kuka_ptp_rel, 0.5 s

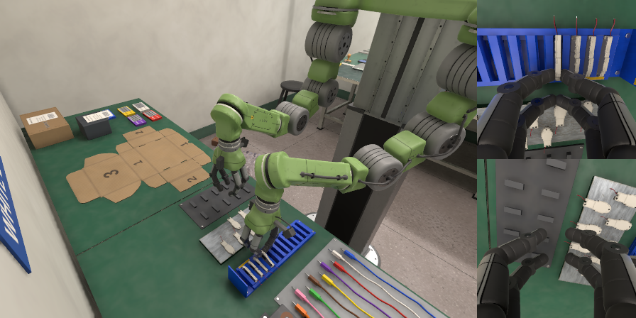R joints -3 -4 63 60 105 165 2, 517 -177 100, 0 0 -100, -26 96 0, 21, tips 19 -19 147, 18 19 147, -18 19 146, -18 -19 146. L joints -23 12 40 55 133 126 -23, 565 2 32, 12 0 -99, 99 -2 12, 1, tips 18 9 146, 18 -7 147, -18 -5 145, -18 6 145. Torso joints 658. Base. Camera 897 277 636, -55 -60 -59, -75 66 2

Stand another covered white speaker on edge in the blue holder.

R: GRIP(21.5)
L: PTP_REL {A1 0.11, A2 -0.66, A3 0.34, A4 0.45, A5 -0.10, A6 0.19, A7 -0.23}
L: GRIP(0.0)
L: SET_thumb({thumb_x -0.1, thumb_y 12.6, thumb_z 6.0})
L: SET_index({index_x 0.0, index_y -18.5, index_z 9.0})
L: SET_middle({middle_x 0.0, middle_y -15.1, middle_z 7.1})
L: SET_ring({ring_x 0.0, ring_y 15.0, ring_z 7.1})
